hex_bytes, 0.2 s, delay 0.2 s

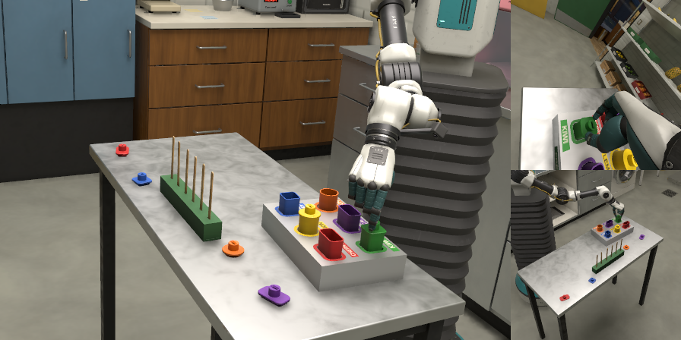R 263 531 1153, -2 100 -4, -29 -4 -95, 16, tips 16 25 125, 15 68 126, 7 43 67, -10 41 59, -22 40 53. Base. Camera 641, 3 36 93, 100 -7 0

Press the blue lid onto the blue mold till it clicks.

8058017E0800800800D2D7F87E58088018158008057FF8118007F8815800800800800800800
